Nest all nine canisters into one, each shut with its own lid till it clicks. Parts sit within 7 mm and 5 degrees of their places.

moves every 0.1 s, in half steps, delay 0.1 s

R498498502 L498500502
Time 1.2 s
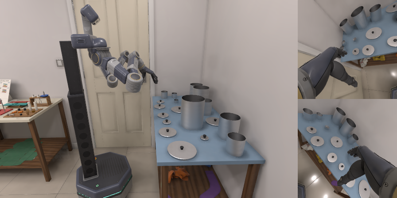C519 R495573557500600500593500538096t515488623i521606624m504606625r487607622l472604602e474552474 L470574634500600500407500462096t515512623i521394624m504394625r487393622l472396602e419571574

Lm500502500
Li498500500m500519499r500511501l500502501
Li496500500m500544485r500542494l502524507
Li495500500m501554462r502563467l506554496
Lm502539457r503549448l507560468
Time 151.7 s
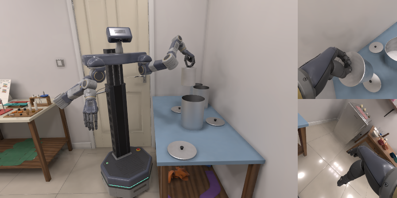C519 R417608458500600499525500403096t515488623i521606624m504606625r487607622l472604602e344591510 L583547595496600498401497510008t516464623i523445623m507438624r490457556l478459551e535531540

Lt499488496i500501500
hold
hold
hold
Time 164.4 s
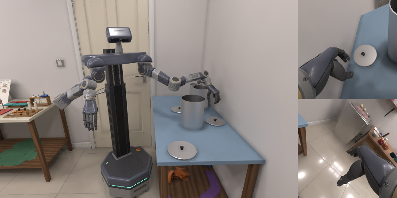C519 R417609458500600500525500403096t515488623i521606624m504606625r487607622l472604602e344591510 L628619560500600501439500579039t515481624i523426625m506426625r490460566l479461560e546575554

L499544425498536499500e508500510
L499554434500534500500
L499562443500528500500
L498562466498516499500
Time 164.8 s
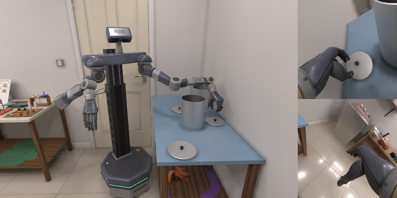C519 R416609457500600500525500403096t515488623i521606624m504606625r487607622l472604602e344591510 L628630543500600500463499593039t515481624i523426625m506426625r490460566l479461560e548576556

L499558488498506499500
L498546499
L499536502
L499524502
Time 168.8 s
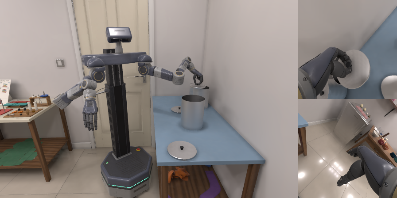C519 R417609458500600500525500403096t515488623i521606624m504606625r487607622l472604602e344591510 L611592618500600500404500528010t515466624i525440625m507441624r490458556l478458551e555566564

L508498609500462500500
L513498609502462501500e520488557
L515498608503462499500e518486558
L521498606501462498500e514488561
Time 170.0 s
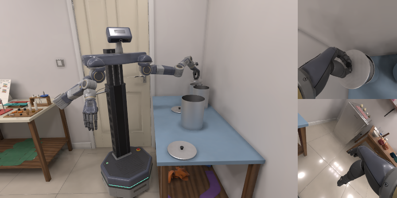C519 R417608458500600500525500403096t515488623i521606624m504606625r487607622l472604602e344591510 L626593684499600499413499451010t515466624i525440625m507441624r490458556l478458551e562559609

L505518509501496498500
L500516500
L499508497
hold
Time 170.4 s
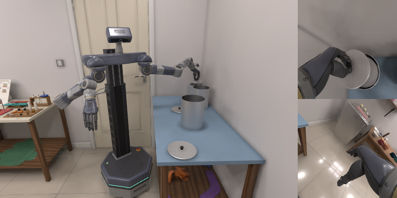C519 R417608458500600500525500403096t515488623i521606624m504606625r487607622l472604602e344591510 L627597686500600499415500448010t515466624i525440625m507441624r490458556l478458551e561560613

L497500501m499505498
hold
hold
hold
L491502485501500494500
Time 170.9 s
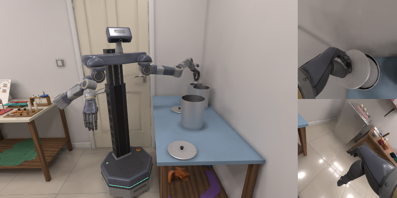C519 R417608458500600500525500403096t515488623i521606624m504606625r487607622l472604602e344591510 L628597686500600500415500448010t515466624i524440625m506441624r490458556l478458551e561561613

L484508471501502487500
L482512466502502486500e504526438
L483512470504500486500e502522446
L488512484501500492500e500514467
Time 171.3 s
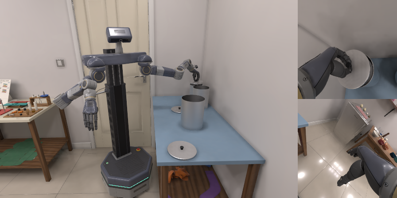C519 R417608458500600500525500403096t515488623i521606624m504606625r487607622l472604602e344591510 L626599681508600501414507449010t515466624i524440625m506441624r490458556l478458551e562565604

L493512497
L497512503
L499508502
L503502503
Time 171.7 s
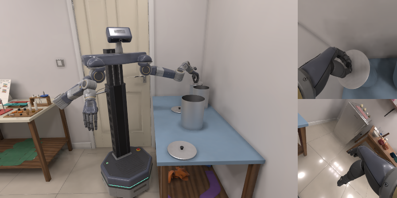C519 R417608458500600500525500403096t515488623i521606624m504606625r487607622l472604602e344591510 L625602679511599501415510449010t515466624i524440625m506441624r490458556l478458551e562567600

L505500504
L506498507
L507498508
L506500507498500504500
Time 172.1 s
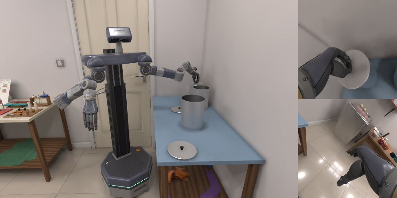C519 R417609458500600500525500403096t515488623i521606624m504606625r487607622l472604602e344591510 L626603680511599501415510449010t515466624i524440625m506441624r490458556l478458551e562567601

L504504506494500508500
L502506505493500510500
L501506503493498510500
L499506502
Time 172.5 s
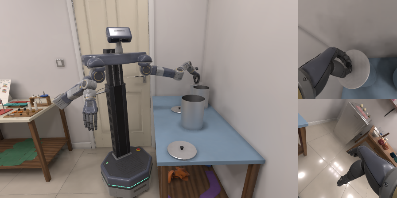C519 R417609458500600500525500403096t515488623i521606624m504606625r487607622l472604602e344591510 L627604680505600498414504449010t515466624i524440625m506441624r490458556l478458551e562566605

L496504498498500504500
hold
L496498500
hold
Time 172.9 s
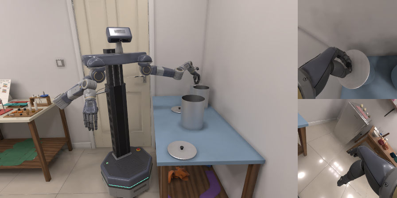C519 R417608458500600500525500403096t515488623i521606624m504606625r487607622l472604602e344591510 L627605680502600496415499448010t515466624i525440625m506441624r490458556l478458551e562565607

hold
L496500500
L496506500
L496510500
L496512500
L498518499
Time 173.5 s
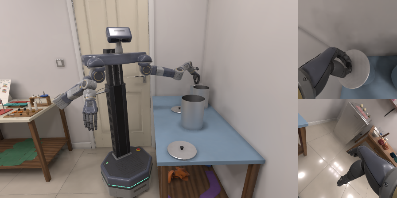C519 R416609458500600500525500403096t515488623i521606624m504606625r487607622l472604602e344591510 L627606680502600496415500448010t515466624i525440625m506441625r490458556l478458551e562566607

L498522499
L497528501
L497532501
L497536501t502484494i498510497m500507497
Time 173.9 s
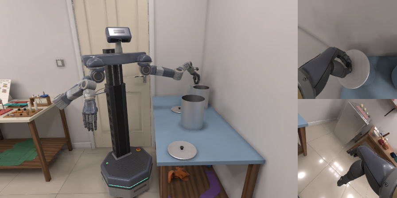C519 R416609457500600500525500403096t515488623i521606624m504606625r487607622l472604602e344591510 L627606680503600496415501448010t515465624i525439625m506440625r490458556l478458551e561566607

L498540499
L498544499
L505506504500500500500
hold
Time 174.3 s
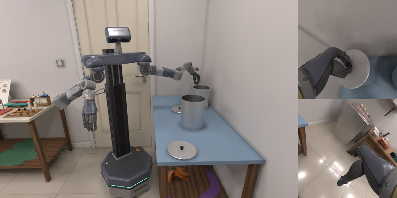C519 R416609457500600500525500403096t515488623i521606624m504606625r487607622l472604602e344591510 L627606680504600497415501448010t515465623i525439625m506440624r490458556l478458551e561566607

hold
L499506502
hold
hold
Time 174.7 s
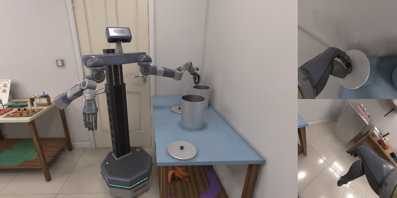C519 R416609457500600500525500403096t515488623i521606624m504606625r487607622l472604602e344591510 L627606681503600496415501448010t515466624i525440625m506441624r490458556l478458551e561566607

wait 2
Le496518505
Le494524508
L499504502e494522508
L499500502
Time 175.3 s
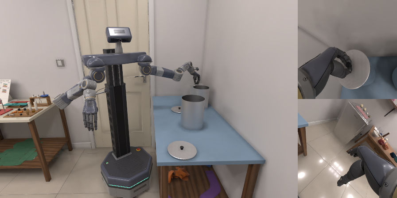C519 R416609457500600500525500403096t515488623i521606624m504606625r487607622l472604602e344591510 L627606681503600496415501448010t515466624i525440625m506441624r490458556l478458551e561569608

L499492502
L499478502
R497500501 L499460502
L497440501
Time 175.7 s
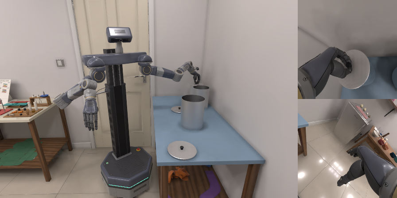C519 R417608458500600500525500403096t515488623i521606624m504606625r487607622l472604602e344591510 L628604681503600496415501448010t515466624i525440625m506441625r490458556l478458551e560569609

L496428500
L496416500
L496408498
L496402498
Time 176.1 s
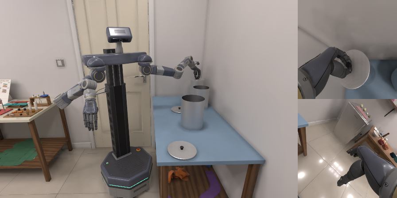C519 R417608458500600500525500403096t515488623i521606624m504606625r487607622l472604602e344591510 L628589681503600497415501448010t515466624i525440625m506441625r490458556l478458551e561563610

L495400496
Re501500498 L495400491e500438511
L494400489e498436510
L496400485e495436511
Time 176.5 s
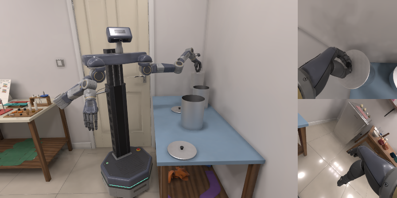C519 R417608458500600500525500403096t515488623i521606624m504606625r487607622l472604602e344591510 L628569679503600497415501448010t515466624i525440625m506441625r490458556l478458551e562551613

L495408482500502500500
L494428480
L494452475
L496472470
